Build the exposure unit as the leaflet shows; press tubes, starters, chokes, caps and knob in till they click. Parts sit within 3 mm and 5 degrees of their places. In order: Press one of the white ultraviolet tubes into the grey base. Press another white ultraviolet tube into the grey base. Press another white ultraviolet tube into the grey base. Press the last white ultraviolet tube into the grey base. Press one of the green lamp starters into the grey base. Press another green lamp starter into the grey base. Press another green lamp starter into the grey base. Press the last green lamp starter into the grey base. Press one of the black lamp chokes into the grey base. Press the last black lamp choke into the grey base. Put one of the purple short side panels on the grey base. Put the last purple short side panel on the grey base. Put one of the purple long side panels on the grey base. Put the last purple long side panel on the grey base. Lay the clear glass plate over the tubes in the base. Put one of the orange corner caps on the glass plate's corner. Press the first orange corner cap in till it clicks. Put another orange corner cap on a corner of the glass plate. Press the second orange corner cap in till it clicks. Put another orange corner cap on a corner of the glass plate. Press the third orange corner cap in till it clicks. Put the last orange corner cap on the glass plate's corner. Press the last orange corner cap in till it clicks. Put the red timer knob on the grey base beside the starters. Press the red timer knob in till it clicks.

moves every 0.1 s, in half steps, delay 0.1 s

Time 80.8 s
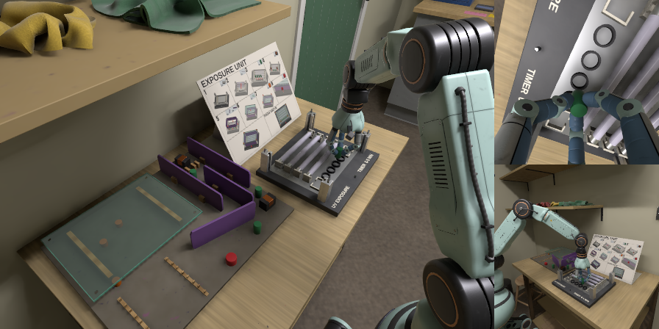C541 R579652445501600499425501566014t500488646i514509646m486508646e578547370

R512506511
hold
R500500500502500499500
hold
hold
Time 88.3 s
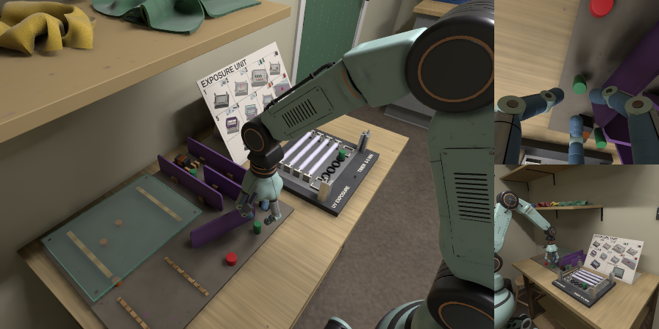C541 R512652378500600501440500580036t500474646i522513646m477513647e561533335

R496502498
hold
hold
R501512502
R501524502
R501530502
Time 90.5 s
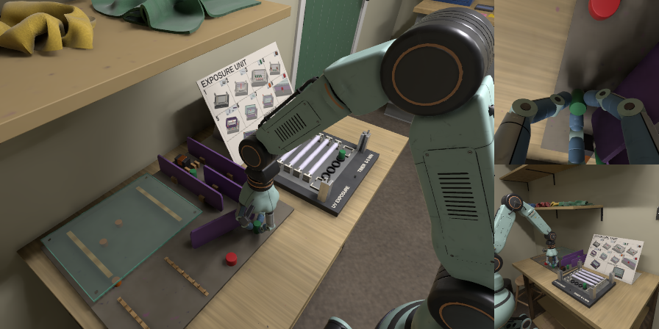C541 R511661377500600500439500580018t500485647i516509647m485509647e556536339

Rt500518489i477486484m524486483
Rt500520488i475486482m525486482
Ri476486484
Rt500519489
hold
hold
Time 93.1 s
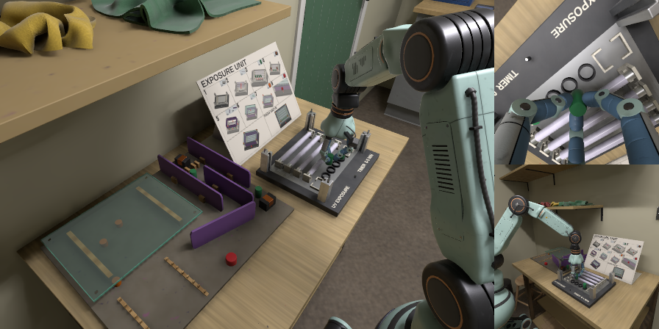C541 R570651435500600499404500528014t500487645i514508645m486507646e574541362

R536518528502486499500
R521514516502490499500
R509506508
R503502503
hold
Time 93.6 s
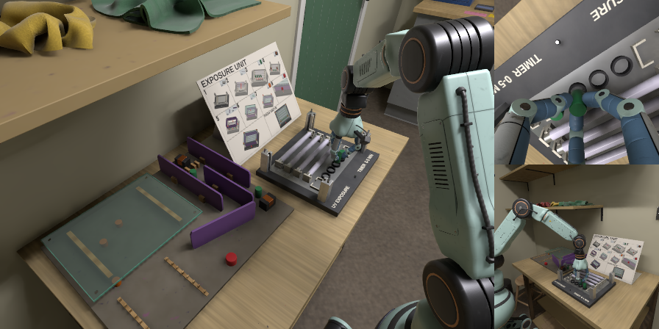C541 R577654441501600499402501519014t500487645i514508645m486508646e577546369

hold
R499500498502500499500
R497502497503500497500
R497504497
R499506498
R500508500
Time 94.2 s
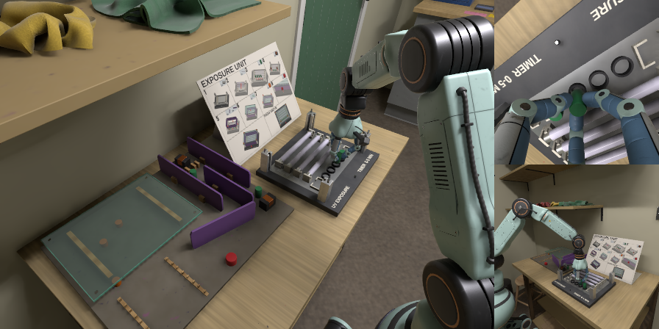C541 R576655441502600501402502519014t500487645i514508645m486508646e576545368

R500510500
R500510500
R500510500
R500508500
hold
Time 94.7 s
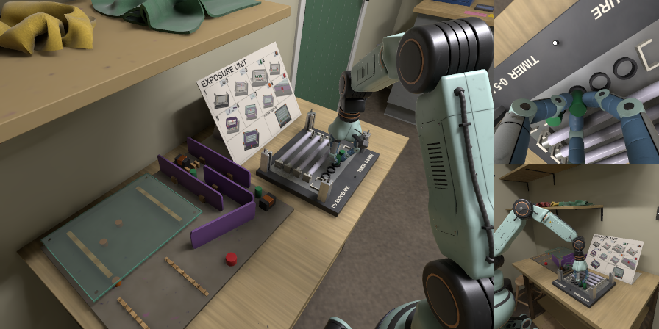C541 R577657441502600501402502519014t500487645i514508645m486508646e576546369

hold
R500506500t500522486i472485479m529485478
R500510500t500530479i463480468m537480467
R500514500t500531478i462479466m538479465
R500518500
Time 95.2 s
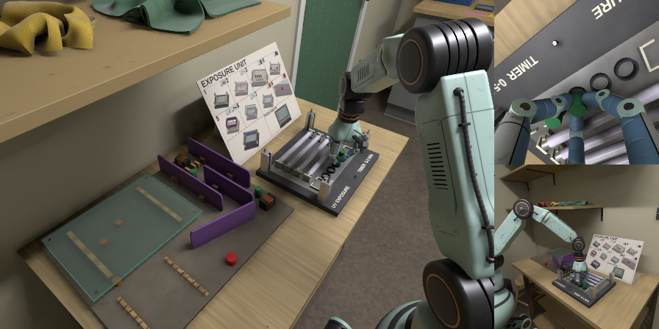C541 R577658441502600501402502519014t500487645i514508645m487507645e576547369

R500522500m538479465
R500526500
R499530498
R499534498
hold
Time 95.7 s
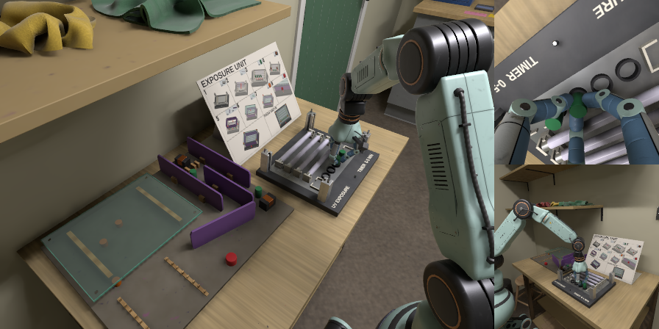C541 R577658441502600502402501519013t500488645i514508644m487507645e576547370

hold
R497524500t500528480i465480470m536480468
R499516498t500523486i470483478m531483477
R499508498t500518490i477486485m525486484
R500502500t500514493i482490490m519490489
R500496500t500511494i485492492m516492491
R500492500t500510496i487493494m514493493
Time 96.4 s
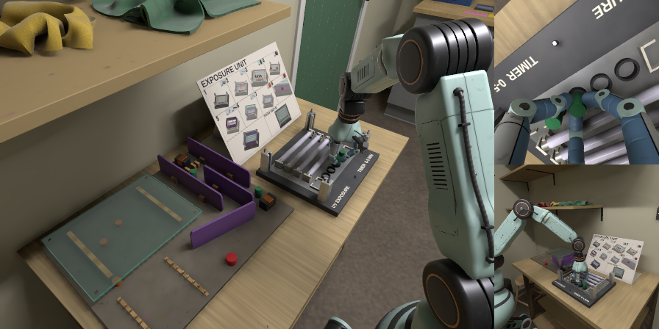C541 R577658441502600501402502519014t500487645i514508645m486507645e576547369

Rt500509496i489494494m512494494
Rt500508497i490494495m511494495
Rt500507496i491495495m511495494
Rt500507497m510495495
Rt500505498i493496497m507496497
Rt500502499i498499499m503499499
Rt500499500i501500500m499500500
Rt500497500i502501500m497501500
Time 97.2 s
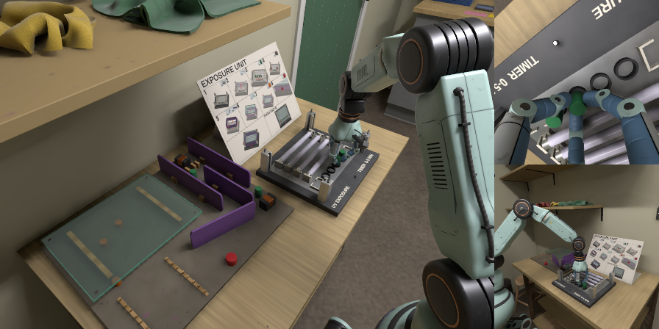C541 R577657441502600501402502519017t500485647i516509646m485508647e576546369

Rt500495500i504502500m496502500
Rt500493500i505503500m496503500
Rt500495500i503502500
Ri501501500
hold
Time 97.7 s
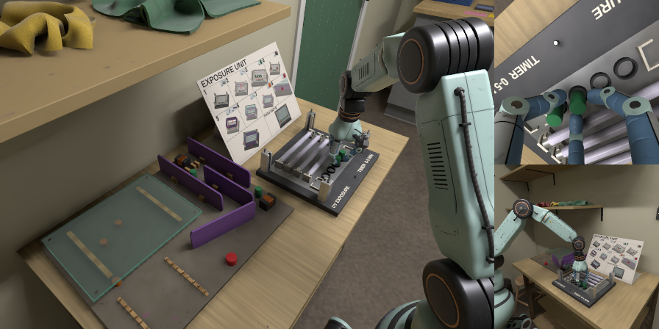C541 R577657441502600501402502519030t500477647i520512646m480511647e576546369

hold
R499498498
R499484498
R496472498500498500500
R485472489500494500500
R471480477500490500500
R455482467500484500500
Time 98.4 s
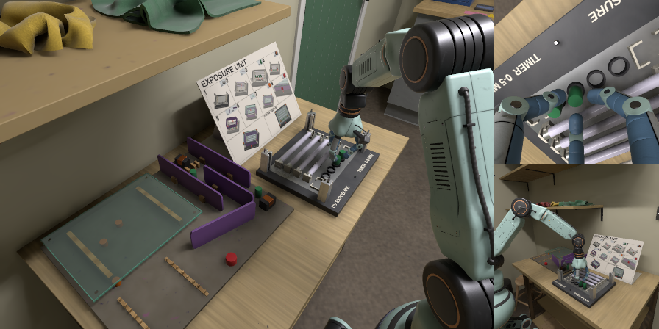C541 R575652440502600501402502517030t500477647i520512646m480511647e576544366

R440482462498478501500
R420486457498472501500
R408494454498468501500
R399502456498466501500
R397506461500468503500
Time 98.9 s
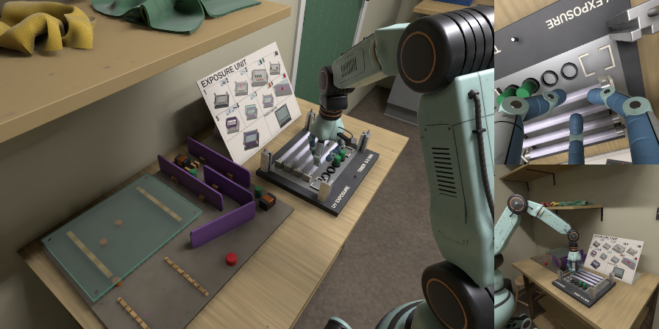C541 R557649429502600501400502495030t500477647i520512646m480511647e570540357

R396510459500470503500
R399508456500472503500
R401506455498476501500
R406504456498478501500
R417504460500482503500
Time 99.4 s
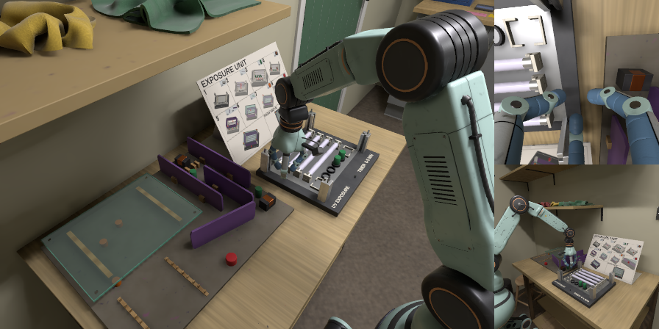C541 R529650418501600501405501468030t500477647i520512646m480511647e561540353

R432500465500484503500
R453500474500486503500
R470502483498490501500
R486502493500494500500
hold
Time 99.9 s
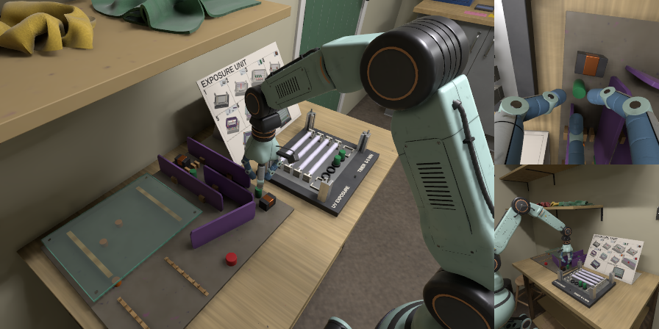C541 R513651409500600500411500455030t500477647i520512646m480511647e556542351

hold
hold
R500512500498502501500
R500524500
R502530499
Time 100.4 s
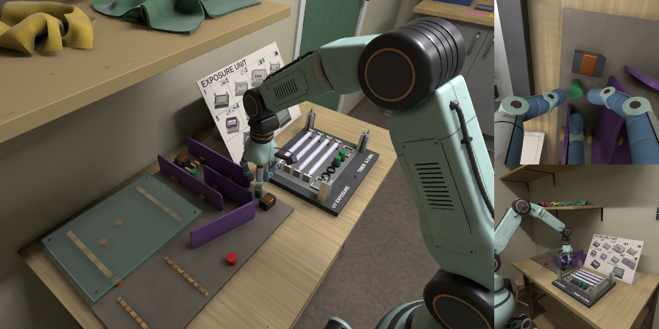C541 R512653409499600500411499455030t500477647i520512646m480511647e555542351

R502532499
R500526500
R500520500
hold
hold
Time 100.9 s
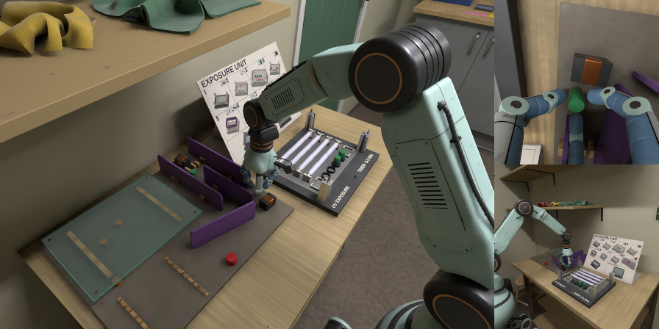C541 R512659409499600500411499455030t500477647i520512646m480511647e553544354

R500500500
hold
Rt500505500i496498500m505498500
hold
Rt500505500i496498500m505497500
Rt500505500i496498500m505497500
Rt500505500i496498500m505497500
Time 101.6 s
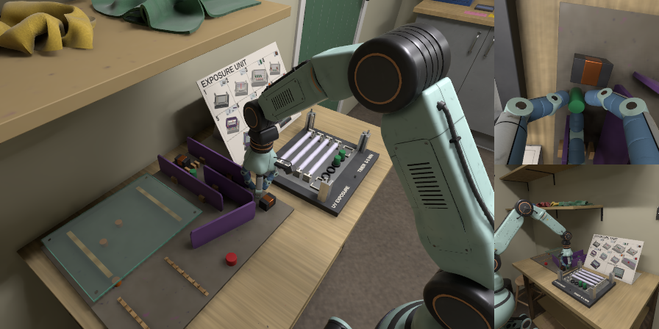C541 R512660409499600500411499455021t500482647i517510646m484509647e553545354

Rt500500499i496497500m501499499
Rt500505498i494496497m507496496
Rt500513493i485491490m517490489
Rt500520490i478488485m524487484
Rt500515492i482490489m519489488
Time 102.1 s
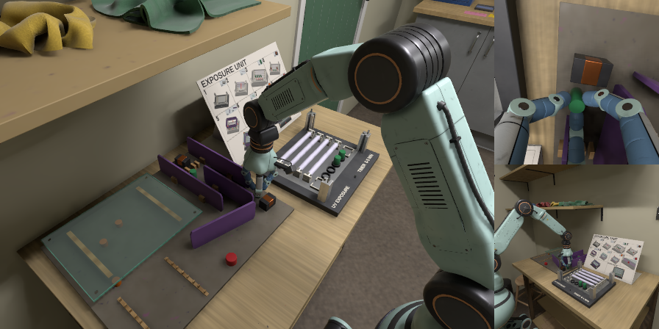C541 R512660409499600500411499455017t500484647i515508647m486508647e553545354

Ri483490490
hold
hold
R500492500
R501484502
R514482507500508500500
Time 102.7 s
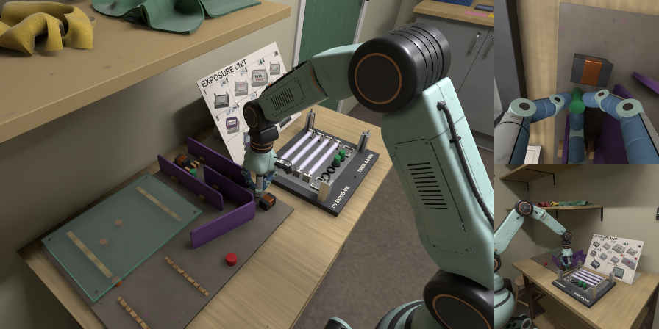C541 R512659409499600500411499455015t500485646i514508646m487508646e553544354

R528484515500516500500
R547476526500522500500
R568468535499528498500
R583464538497532500500
R591464541499534498500
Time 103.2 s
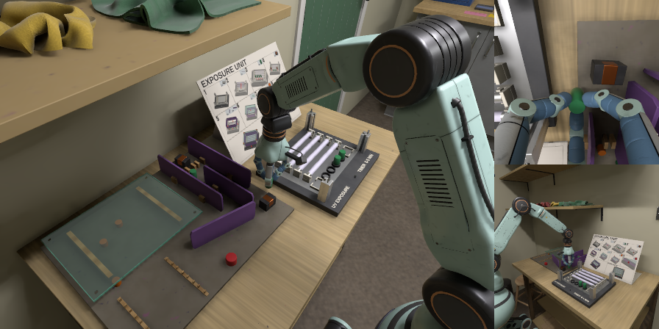C541 R522653414499600500405499469015t500485646i514508646m487508646e559541353

R597468539499534498500
R597476536499536498500t500516491i481488487m521488487
R600486536500538497500t500515492i482489488m519489488
R597500536500536497500i482488488m519488488
R589514535499534498500t500517491i480487487m522487486
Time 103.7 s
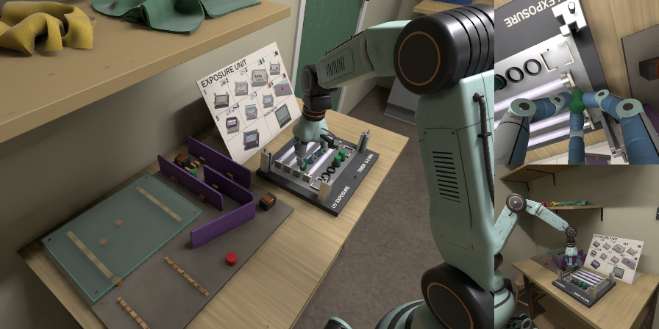C541 R549645425499600499400499503015t500485646i514508646m487508646e569538354

R581524535499532498500t500514493i483489490m518489489
R567528530500528497500
R552528525500524497500
R531522516502518499500i483489489
R515514508502512499500
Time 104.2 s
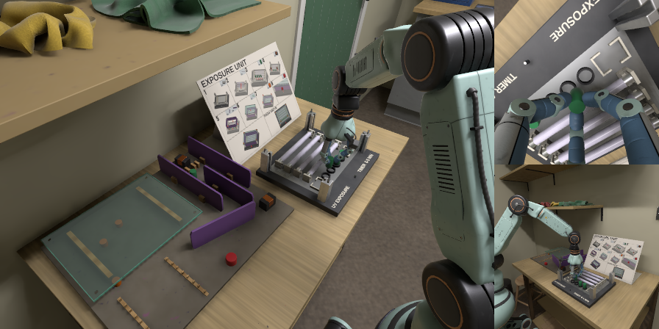C541 R569651433500600498405500531015t500485646i514508646m487508646e574542362

hold
hold
R500500500
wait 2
R502502499
R502504499
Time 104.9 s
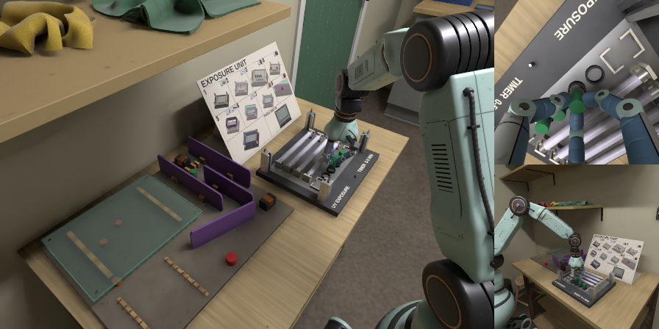C541 R571653434500600499407501536015t500485646i514508646m487508646e575542363

R500506500
R500506500
R499506498
R499506498
R500508500
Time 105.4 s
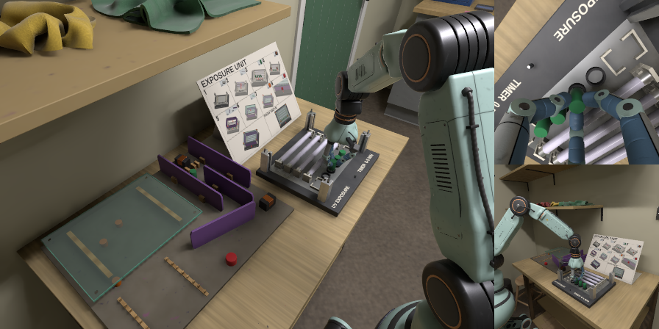C541 R571655434500600499407501536015t500485646i514508646m487508646e575543364

R500510500
R500508500
hold
hold
R500506500t500517490i480487486m521487486
R500510500t500524486i472483479m528483479
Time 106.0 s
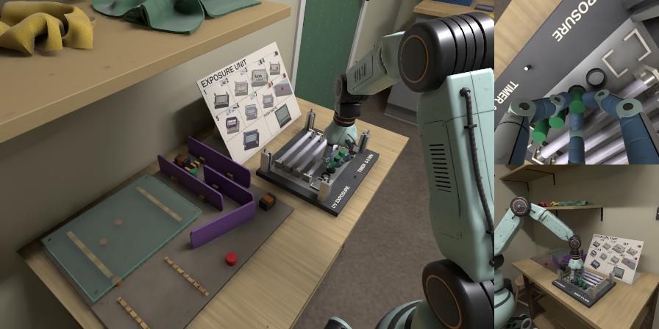C541 R571656434500600499407501536015t500485646i514508646m487508646e574543365

R500514500t500526484i470481476m531481476
R500518500t500529481i467480471m534480471
R502522499t500531478i464478467m536478467
R502528499t500532477i462478465m539478463
R500532500i463478465
